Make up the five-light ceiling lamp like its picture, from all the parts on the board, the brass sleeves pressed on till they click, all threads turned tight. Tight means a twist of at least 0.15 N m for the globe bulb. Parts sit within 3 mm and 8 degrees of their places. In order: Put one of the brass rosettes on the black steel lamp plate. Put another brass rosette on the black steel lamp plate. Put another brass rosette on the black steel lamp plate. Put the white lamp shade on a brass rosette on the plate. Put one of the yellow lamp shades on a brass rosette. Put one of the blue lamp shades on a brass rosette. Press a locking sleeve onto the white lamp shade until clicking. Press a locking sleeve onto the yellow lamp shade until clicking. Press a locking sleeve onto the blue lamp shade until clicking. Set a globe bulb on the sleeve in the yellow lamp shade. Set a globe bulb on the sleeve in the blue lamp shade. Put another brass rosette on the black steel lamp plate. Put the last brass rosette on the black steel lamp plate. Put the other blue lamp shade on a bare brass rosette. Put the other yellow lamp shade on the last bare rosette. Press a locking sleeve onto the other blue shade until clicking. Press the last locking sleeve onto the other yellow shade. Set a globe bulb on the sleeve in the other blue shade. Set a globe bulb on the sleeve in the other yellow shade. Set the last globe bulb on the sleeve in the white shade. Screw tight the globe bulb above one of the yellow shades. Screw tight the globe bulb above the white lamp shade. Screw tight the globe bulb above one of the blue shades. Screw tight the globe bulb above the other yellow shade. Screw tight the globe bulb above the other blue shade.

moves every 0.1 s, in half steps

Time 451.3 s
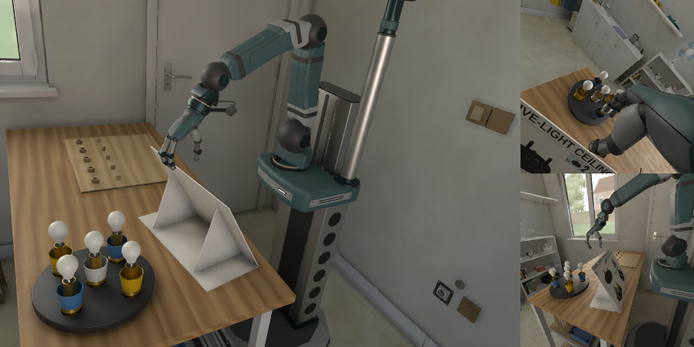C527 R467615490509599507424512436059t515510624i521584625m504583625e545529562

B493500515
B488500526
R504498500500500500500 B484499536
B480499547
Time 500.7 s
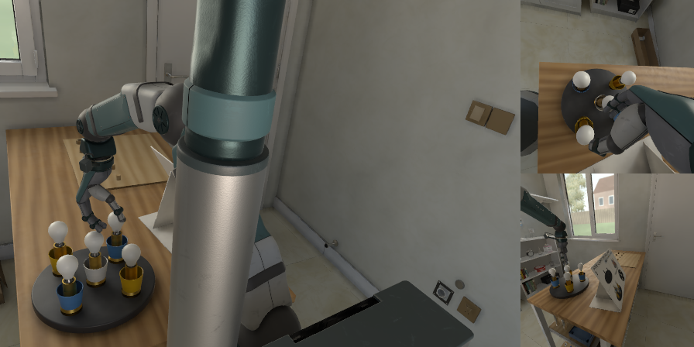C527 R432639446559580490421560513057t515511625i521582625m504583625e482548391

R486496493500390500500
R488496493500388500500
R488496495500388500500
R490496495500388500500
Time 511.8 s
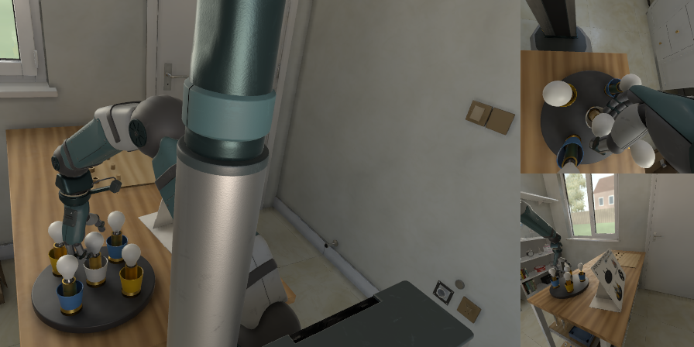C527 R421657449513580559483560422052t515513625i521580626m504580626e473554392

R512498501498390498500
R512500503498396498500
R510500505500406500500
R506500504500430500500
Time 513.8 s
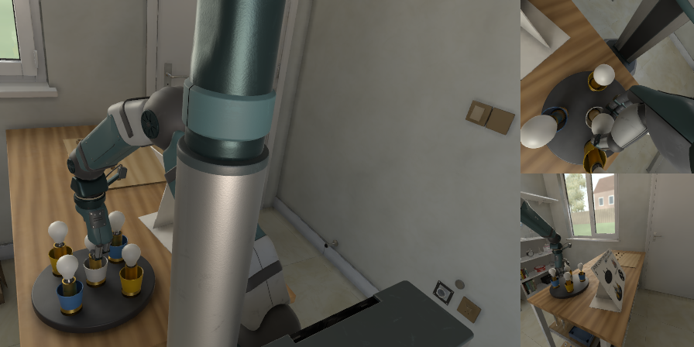C527 R422657450464580548548560436039t515519624i521573626m504573626e478550390

R498502498500520500500t501511498
R496502498500542500500
R492502498500570500500t502512498m500495499
R488502497500592500500t502513498i499492498
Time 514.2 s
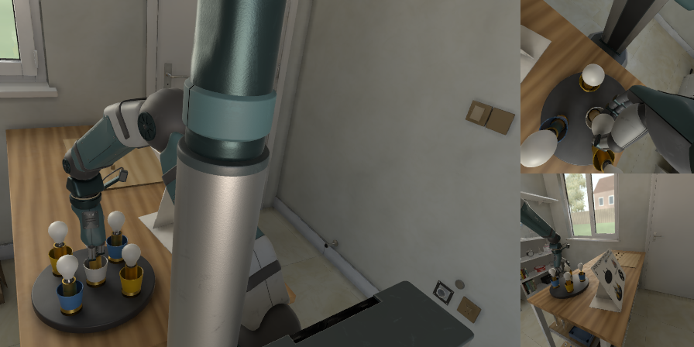C527 R422657449480580556527560424039t515519624i522573626m504573626e477551390

R488502499502604500500t502514498i499491498
R488502501502610500500
R488502503502614500500
R488502507502614500500t502514497
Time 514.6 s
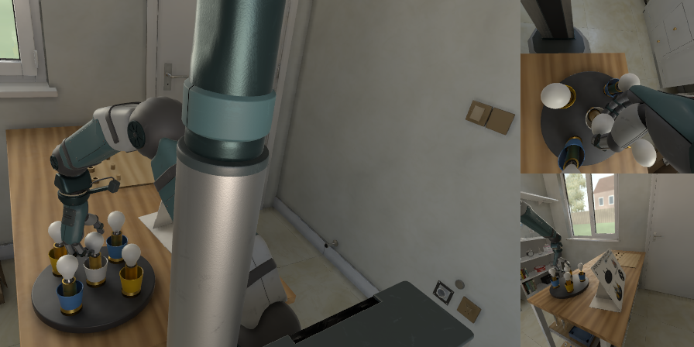C527 R421657449527580554465560428038t515519625i522572626m504573626e472556393

R489502509502612500500
R491502512502612500500
R495502514502614500500
R497502514502614500500
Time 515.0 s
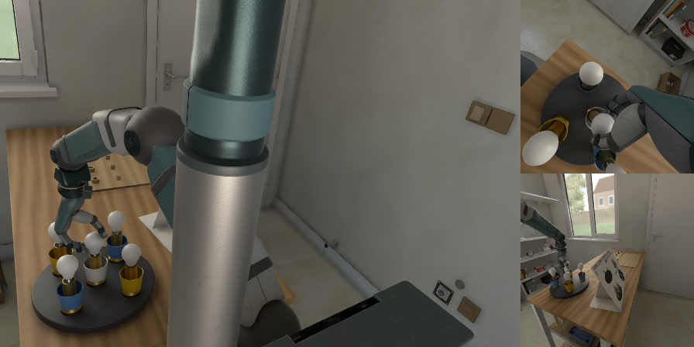C527 R420658449558580516423560479038t516519624i522572626m504572626e470561397

R499502514500612500500
R503502514500612500500
R505502512500614500500
R507502510500614500500
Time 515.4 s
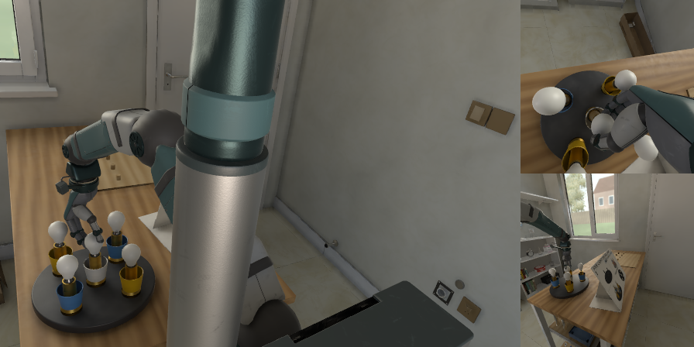C527 R420658450551580467433560543038t516519624i522572625m504572625e472563400

R509502511500612500500
R512502507500612500500
R514502505500612500500
R514502503500612500500
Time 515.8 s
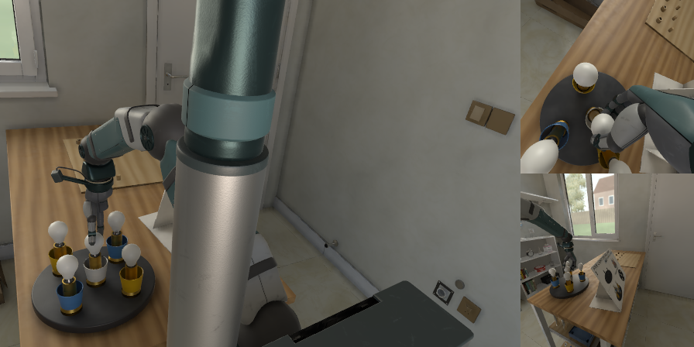C527 R420658451510580441487560579038t516519624i522572625m504572625e476559401

R514502499500612500500
R512502497500614500500
R512502495498612500500
R510502493498612500500
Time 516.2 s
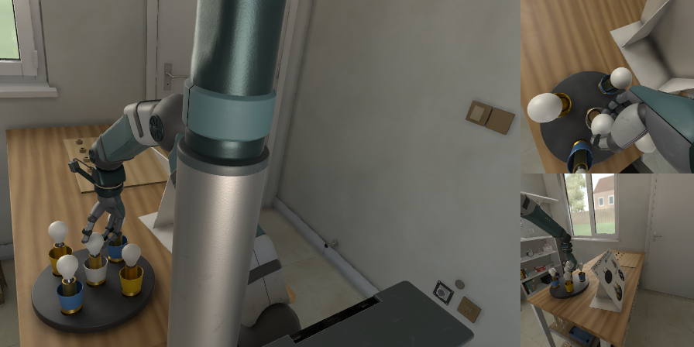C527 R421658451462580453549560563038t516519624i522572625m504572625e480554397

R509502490498612500500
R507502488498614500500
R503502488498612500500
R501502488498608500500
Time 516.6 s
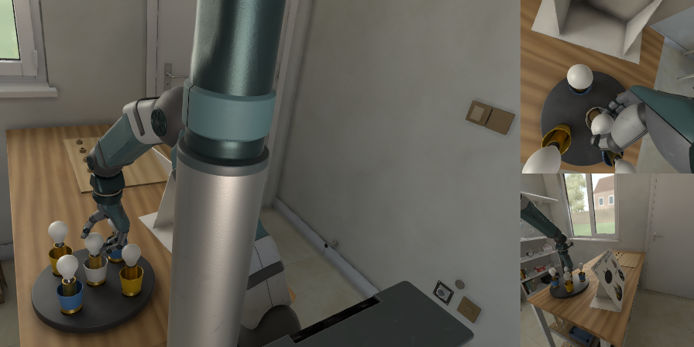C527 R422658450440580496580560505038t516518624i521572625m504572625e481550393

R499502488500602500500
R497502490500582500500
R496500494500556500500
R498500498500530500500
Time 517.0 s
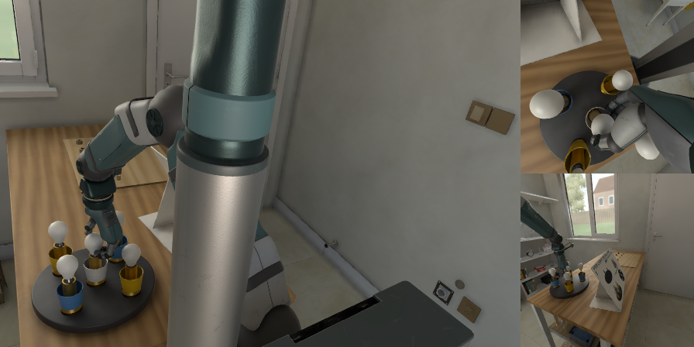C527 R422658450448580531568560459038t516518624i521572625m504572625e480549391

R498502500500512500500
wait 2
Rt500511498i499494499m500497499
Rt500504500i500498500m500499500
Rt500499500i500501500m500501500
Rt500497500i500503500m500503500
Rt500495500i500505500m500506500
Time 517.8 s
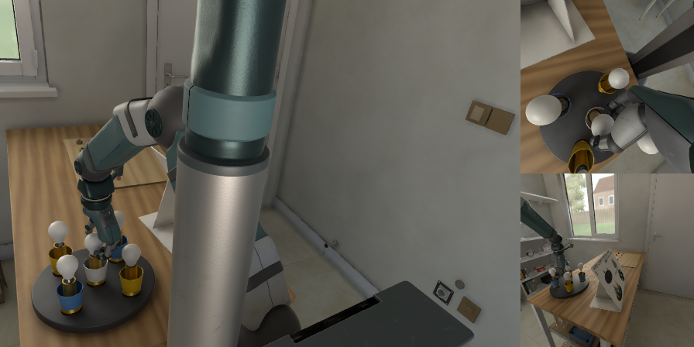C527 R422658450450580534566560455042t515516624i521573625m504573625e480549391

Rt500494500i500508500m500509500
R500498500t500497500i500506500m500506500
R500498500t500499500
R500500500500498500500t500501500
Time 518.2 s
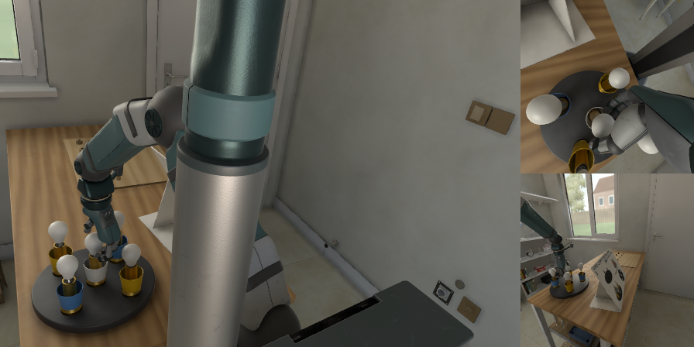C527 R422658450450580534566560455054t515512624i521580625m504581625e480549391

R500500502500486500500
R502498504500470500500t500501500
R504498506500444500500
R504498508500420500500
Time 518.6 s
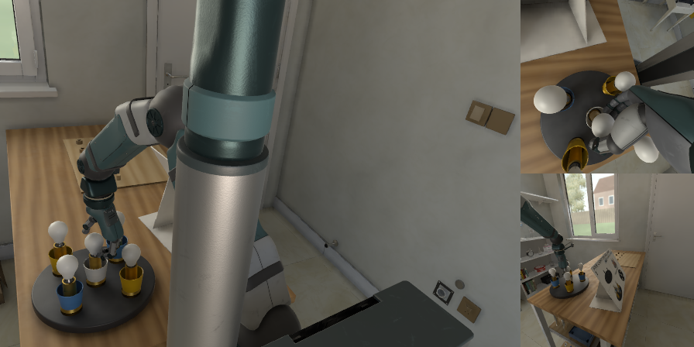C527 R422658450444580522575560472053t515513624i521581625m504581625e480549391

R501500512500402500500
R497500512500392500500
R495500512500388500500
R493500512500386500500
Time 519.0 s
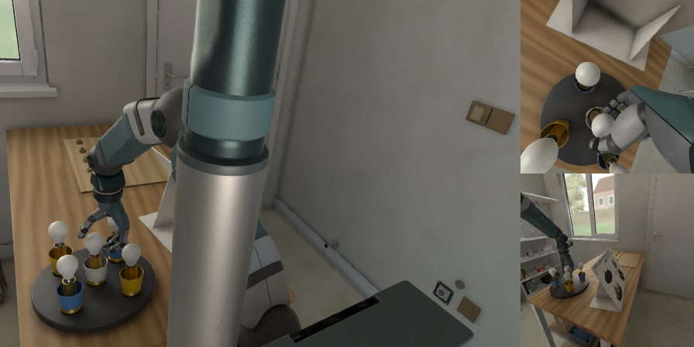C527 R422658451445580476573560532053t515513624i521581625m504581625e481551395

R491500510500388500500
R492500508500388500500
R490500503500386500500
R488500501500388502500
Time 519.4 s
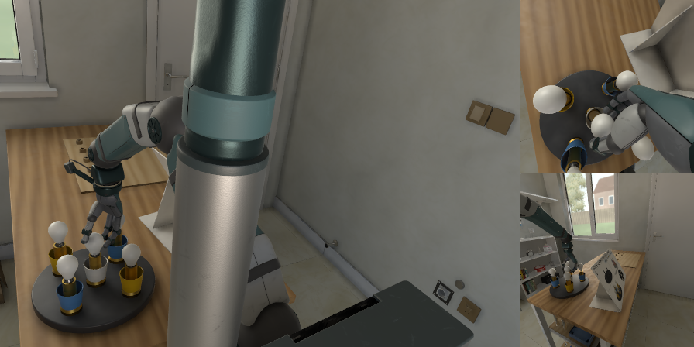C527 R421658451481580443526560575053t515513624i521581625m504581625e478556399

R488500499500388502500
R488500497500388502500
R488500495500386500500
R490500491500386500500
